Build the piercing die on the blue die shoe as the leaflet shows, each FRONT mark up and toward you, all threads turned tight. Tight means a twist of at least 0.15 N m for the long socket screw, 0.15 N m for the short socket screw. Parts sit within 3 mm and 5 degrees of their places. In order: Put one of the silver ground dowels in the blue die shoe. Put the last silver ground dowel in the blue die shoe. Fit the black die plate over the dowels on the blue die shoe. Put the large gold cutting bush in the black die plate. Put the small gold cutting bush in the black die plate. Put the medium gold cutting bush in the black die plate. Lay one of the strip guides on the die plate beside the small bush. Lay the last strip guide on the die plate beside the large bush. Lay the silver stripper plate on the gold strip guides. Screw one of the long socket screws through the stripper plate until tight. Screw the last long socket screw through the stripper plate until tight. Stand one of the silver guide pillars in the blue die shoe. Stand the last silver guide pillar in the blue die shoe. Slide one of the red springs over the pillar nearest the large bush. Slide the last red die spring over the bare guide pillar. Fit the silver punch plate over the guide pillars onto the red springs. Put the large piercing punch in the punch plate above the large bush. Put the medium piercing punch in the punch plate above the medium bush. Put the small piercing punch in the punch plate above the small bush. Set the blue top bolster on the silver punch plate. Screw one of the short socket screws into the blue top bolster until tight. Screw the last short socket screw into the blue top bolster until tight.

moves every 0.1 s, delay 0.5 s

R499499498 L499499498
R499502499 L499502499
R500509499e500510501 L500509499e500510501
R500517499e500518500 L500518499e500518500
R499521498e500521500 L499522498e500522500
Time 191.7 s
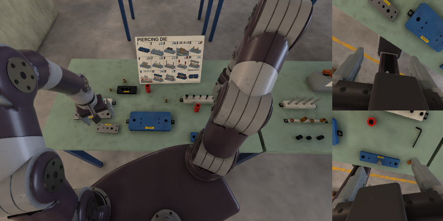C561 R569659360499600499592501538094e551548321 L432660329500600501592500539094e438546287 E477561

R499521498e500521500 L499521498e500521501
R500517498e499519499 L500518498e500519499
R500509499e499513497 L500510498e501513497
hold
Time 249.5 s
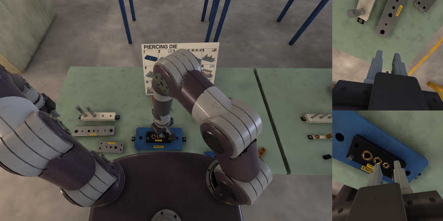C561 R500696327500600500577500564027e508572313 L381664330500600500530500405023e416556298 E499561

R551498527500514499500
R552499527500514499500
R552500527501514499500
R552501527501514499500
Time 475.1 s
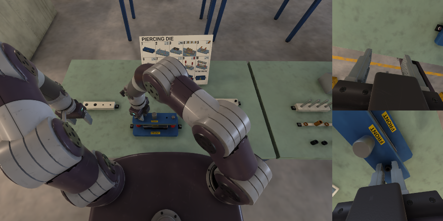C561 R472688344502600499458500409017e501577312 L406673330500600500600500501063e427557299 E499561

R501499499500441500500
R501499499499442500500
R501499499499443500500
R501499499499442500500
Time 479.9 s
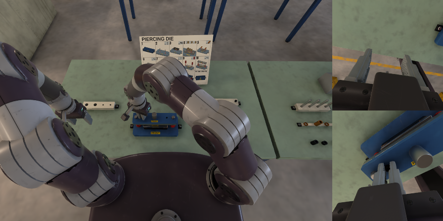C561 R472689344502600499587498450011e501577312 L406673330500600500600500501063e427557299 E499561

hold
hold
R501499499500500500510
R501499499500500500505
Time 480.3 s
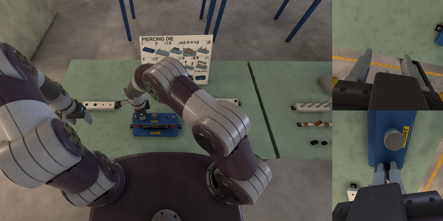C561 R472689344502600499518499402012e501577312 L406673330500600500600500501063e427557299 E499561

hold
hold
hold
hold
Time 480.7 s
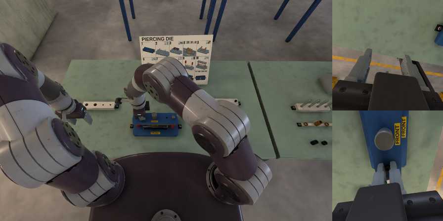C561 R472689344502600499509499400012e501577312 L406673330500600500600500501063e427557299 E499561

R502488499
R506475500500497500500
R519467504500488500500
R534466508500478500512
R547473512500472500500
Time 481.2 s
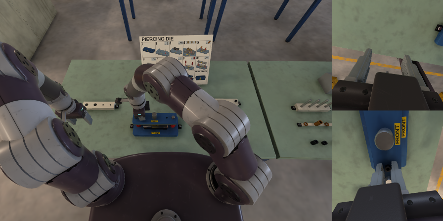C561 R472689344502600499509499400017e501577312 L406673330500600500600500501063e427557299 E499561

R555484515500469500500
R559491516499468500500
R559496515499469499500
R560500515500470499500
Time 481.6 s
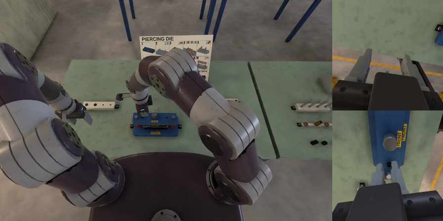C561 R478678345501600499521499402018e506570311 L406673330500600500600500501063e428557299 E499561

R560503515500471499500
R560505516500472499500
R560507516500472499500
R560509516501471499500
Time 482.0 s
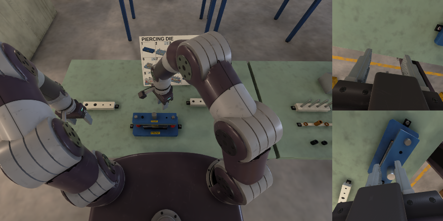C561 R501671352500600499563499423029e520561312 L405673330500600500600500501063e427557299 E499561

R559510515501472499500
R559511515500473498500
R559513515500472498500
R558515515501472499500
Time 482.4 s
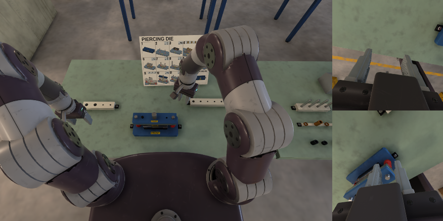C561 R527673359499600499590500457029e534560317 L405673330500600500600500501063e427557299 E499561

R557516515501473499500
R558517515501472499500
R557519514501472499500
R555521514501471499500
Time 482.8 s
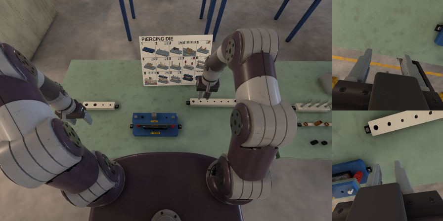C561 R552677366500600499600500499029e548564323 L405673330500600500600500501063e427557299 E499561

R554523514501471499500
R552527513501470498500
R546530512501471498500
R533529508501479499500
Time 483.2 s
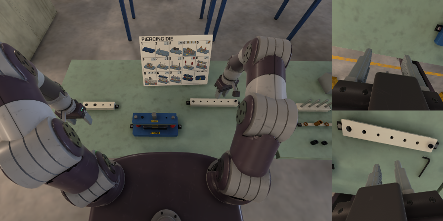C561 R577685373499600500591501540029e563574328 L405673330500600500600500501063e427557299 E499561

R519524503501488499500
R508514501501495499500
hold
hold
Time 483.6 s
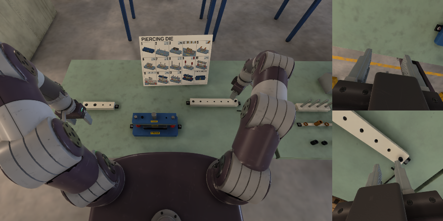C561 R599696379499600500565501576029e577590332 L405673330500600500600500501063e426557299 E499561

hold
hold
hold
hold
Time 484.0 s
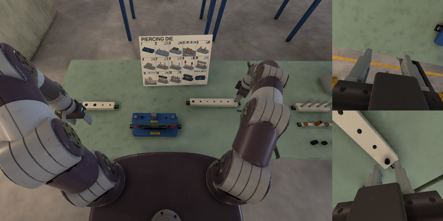C561 R607704381499600500552501586029e582603333 L405672330500600500600500501063e426557299 E499561

R499499499
hold
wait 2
R499507499499499500500
R499514499
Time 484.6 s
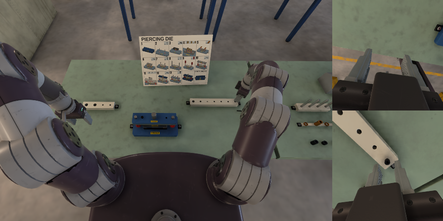C561 R607705381500600500552500586029e582603333 L405673330500600500600500501063e426557299 E499561

R500514499
R500511499
R500506499
hold
hold
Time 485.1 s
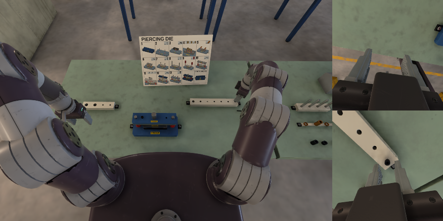C561 R606706381500600500551501586029e582605333 L405673330500600500600500501063e426557299 E499561

R499499499500500500471
hold
hold
hold
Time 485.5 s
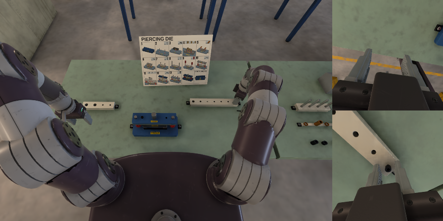C561 R606711381500600499551501586029e582610333 L405673330500600500600500501063e426557299 E499561

hold
hold
R500489499
R500478499
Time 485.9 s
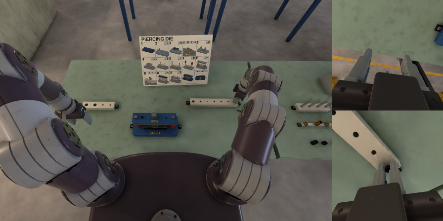C561 R606711381500600499551501586011e582610333 L405673330500600500600500501063e426557299 E499561

R495469497500497500500
R488464494500492500500
R474461489500483500500
R460463484499474500500
R451469481499469500500
R447475479499469501500
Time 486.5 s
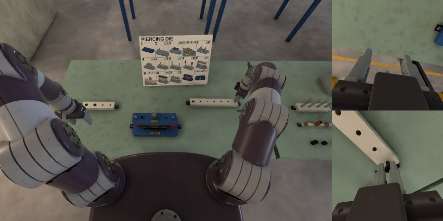C561 R606705381500600500550500586011e582606333 L405673330500600500600500501063e426557299 E499561

R446480478498470501500
R444484477499469501500
R443487477499469501500
R443489477499470501500
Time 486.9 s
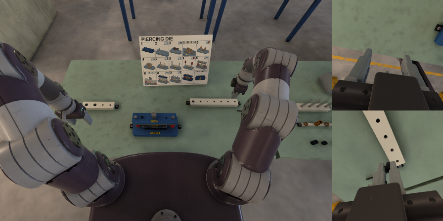C561 R593689376501600501522499598011e575586330 L405673330500600500600500501063e426557299 E499561

R442491477499470501500
R443492477499470501500
R442494477499469501500
R442495477500469501500
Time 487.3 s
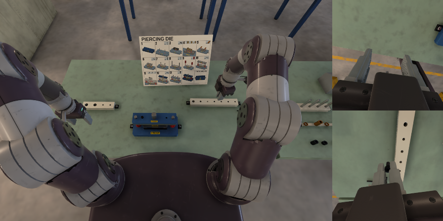C561 R569681367501600500476500597011e561570325 L405673330500600500600500501063e427557299 E499561

R442497476500468501500
R443499477499468501500
R443501477499467501500
R447504478499467501500
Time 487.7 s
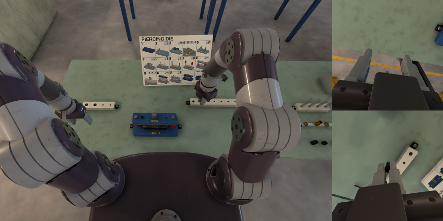C561 R544677358501600500435501576011e547563320 L405673330500600500600500501063e427557299 E499561

R460509483499473502500
R476512490500483502500
R489508495500491501500
hold
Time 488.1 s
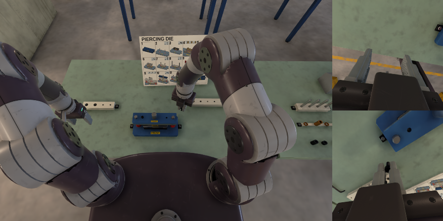C561 R519677348502600500407501537011e531560314 L405673330500600500600500501063e427557299 E499561

R501500499
hold
hold
hold
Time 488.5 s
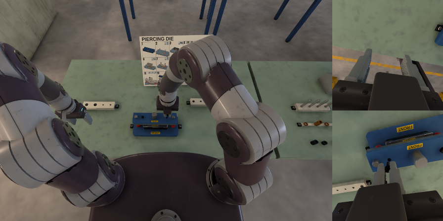C561 R504681342501600500400501503011e521563312 L406673330500600500600500501063e427557299 E499561

R501499499
hold
R502499499
hold
hold
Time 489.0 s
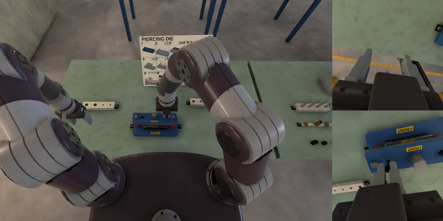C561 R503681342500600500400500502011e520563312 L405673330500600500600500501063e427557299 E499561

hold
R500504500
R500508500500500499500
R500508500
R501506499
R501503499
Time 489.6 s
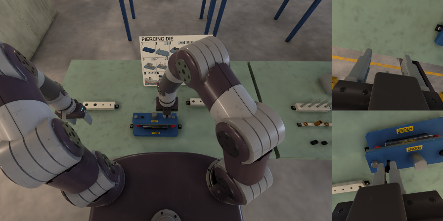C561 R503681342500600500400500502011e520563312 L405673330500600500600500501063e427557299 E499561

hold
hold
R501506499
R501512499
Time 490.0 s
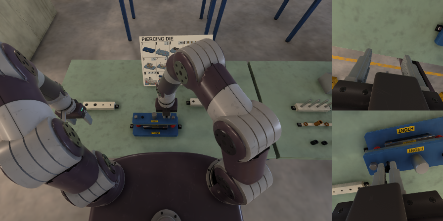C561 R503684343502600499400502502011e519566313 L405673330500600500600500501063e427557299 E499561

R501508499
hold
hold
R501501499500525500500
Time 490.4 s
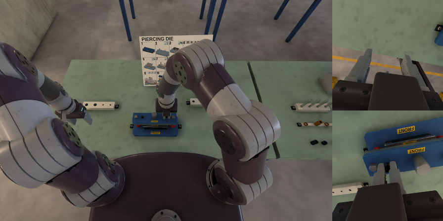C561 R503685343501600500400501502011e518566314 L405673330500600500600500501063e427557299 E499561

R501501499500550500500
R501501499500557500500
R501500499500558500500
R501500499500558500500
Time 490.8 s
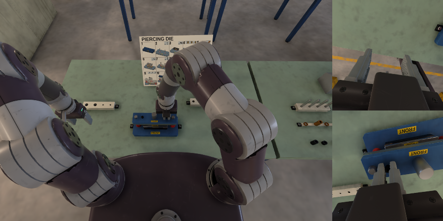C561 R503688343501600500400501502011e518569315 L405673330500600500600500501063e427557299 E499561

R501500499500558500500
R501500499501558499500
R501500499500558499500
R501500499500557500500
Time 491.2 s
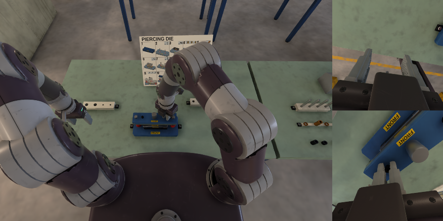C561 R503688343501600499425502566011e518569315 L405673330500600500600500501063e427557300 E499561

R501500499500559500500
R501500499500558500500
R501500499501558500500
R501500499501558500500
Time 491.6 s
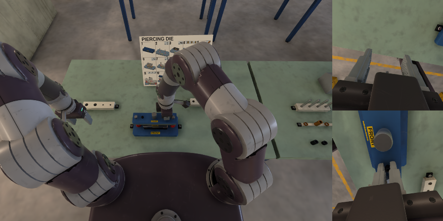C561 R503688343502600499504501600011e518569315 L405673330500600500600500501063e427557299 E499561

R501500499500558500500
R501500499500558500500
R501500499500559500500
R501500499501559500500
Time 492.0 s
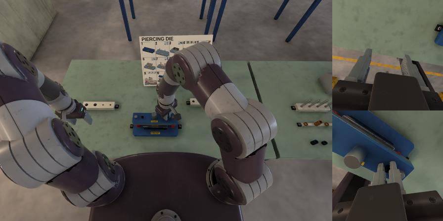C561 R503688343501600498580500560011e518569316 L405673330500600500600500501063e427557299 E499561

R501500499501558500500
R501500499500557500500
R501500498500557500500
R501500498501558500500
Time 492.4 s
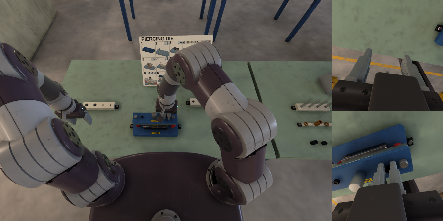C561 R503688343500600498597499475011e518569316 L405673330500600500600500501063e427557299 E499561

R501500498500558500500
R501500498500558500500
R501500498500553499510
R501500499500533500506
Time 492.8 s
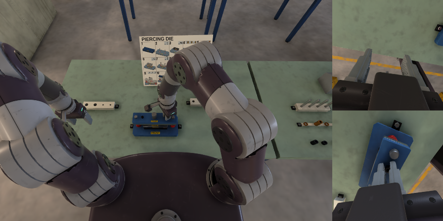C561 R503688343500600499541499409011e518569316 L405673330500600500600500501063e427557299 E499561

R501500499501511500500
hold
R501499499
hold
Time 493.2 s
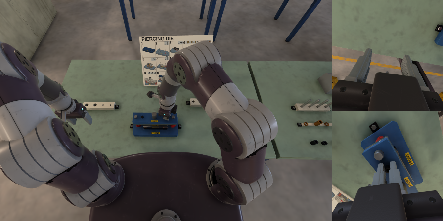C561 R503688343500600499455499411013e518569316 L405673330500600500600500501063e427557299 E499561

hold
hold
hold
R501498499499475500500
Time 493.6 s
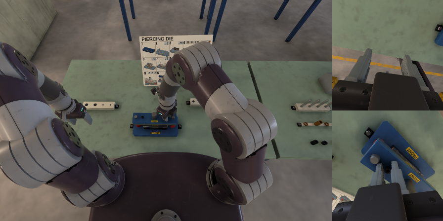C561 R503689343501600500439500421017e518569315 L405673330500600500600500501063e427557299 E499561

R501498499499450500500
R501498499499443500500
R501498499499442500500
R500498499500442501500
R500498499500442501500
R501498499500442500500
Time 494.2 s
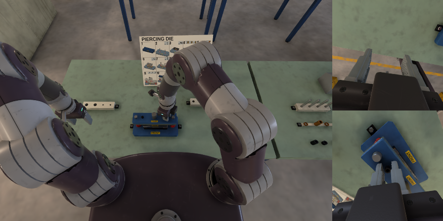C561 R503688343501600499462499407017e518569316 L405673330500600500600500501063e427557299 E499561

R501499499499442500500
R501499499499442500500
R501499500500442501500
R501499499500442501500
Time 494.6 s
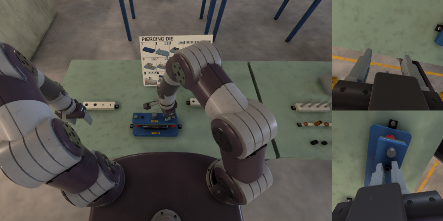C561 R503688343501600499558499419017e518568315 L405673330500600500600500501063e427557299 E499561

R501500499500441500500
R501500499500442500500
R501499499499443500500
R501499499499442500500
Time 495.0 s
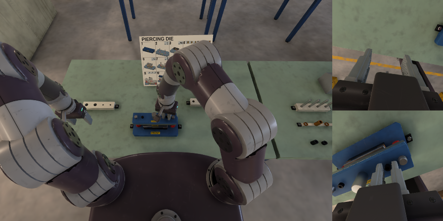C561 R503687343501600499599499483017e518568315 L405673330500600500600500501063e427557299 E499561

R501499499500442500500
R501499499500442501500
R501499499500442501500
R501499499500442500500
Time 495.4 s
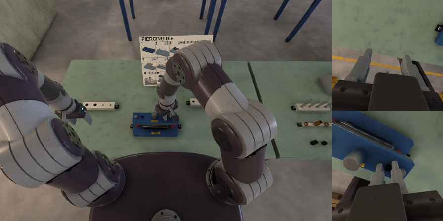C561 R503688343501600499574500567017e518568315 L405673330500600500600500501063e427557299 E499561

R501499499500442500500
R501499499500442501500
R501500499500442501500
R501500499500443500500
